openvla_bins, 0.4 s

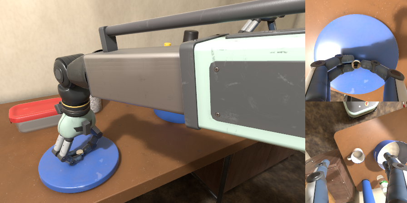R 348 -182 698, -4 89 46, -96 9 -25, 126, tips 0 -75 146, 12 74 147, -12 74 147. L -192 144 545, -13 85 52, 64 -32 69, 12, tips 0 17 129, 12 -12 130, -12 -11 130. Camera 412, 4 -89 -46

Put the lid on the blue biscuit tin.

128 128 128 128 128 128 255 128 128 128 128 128 128 128 128 128 165 74 142 126 147 136 0 128 127 128 128 129 128 128 128 128
